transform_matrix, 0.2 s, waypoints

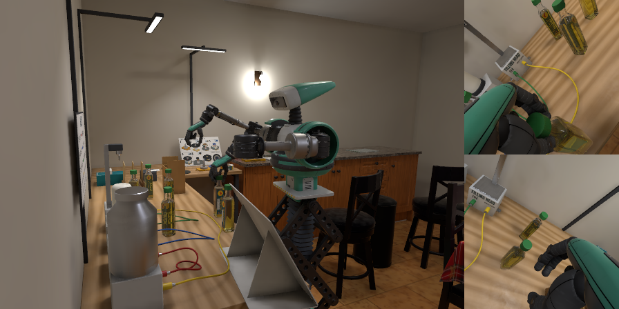R 445 -390 350, 0 1 -100, 100 -4 0, 31, tips 15 24 124, 24 70 125, 6 70 125, -10 40 66, -21 39 60. L 350 -158 192, 0 0 -100, -98 18 0, 23, tips 15 -26 125, 24 -63 126, 6 -65 126, -10 -40 66, -22 -39 59. Base. Camera 649 1326 547, -24 -96 -15, -97 24 1
right matrix: 0.039 0.999 -0.004 0.445 0.999 -0.039 0.007 -0.390 0.007 -0.005 -1.000 0.350; gripper: 0.031; thumb: 0.015 0.024 0.124; index: 0.024 0.070 0.125; middle: 0.006 0.070 0.125; ring: -0.010 0.040 0.066; little: -0.021 0.039 0.060
left matrix: -0.176 -0.984 -0.002 0.350 -0.984 0.176 -0.005 -0.158 0.005 0.001 -1.000 0.192; gripper: 0.023; thumb: 0.015 -0.026 0.125; index: 0.024 -0.063 0.126; middle: 0.006 -0.065 0.126; ring: -0.010 -0.040 0.066; little: -0.022 -0.039 0.059
base: 0.000 0.000 0.000

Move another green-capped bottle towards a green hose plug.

right matrix: 0.039 0.999 -0.004 0.445 0.999 -0.039 0.007 -0.390 0.007 -0.004 -1.000 0.350; middle: 0.006 0.070 0.126
left matrix: -0.176 -0.984 -0.002 0.350 -0.984 0.176 -0.004 -0.158 0.005 0.001 -1.000 0.192; gripper: 0.008; thumb: 0.015 -0.033 0.123; index: 0.023 -0.057 0.124; middle: 0.006 -0.063 0.125; ring: -0.010 -0.040 0.065; little: -0.021 -0.039 0.059
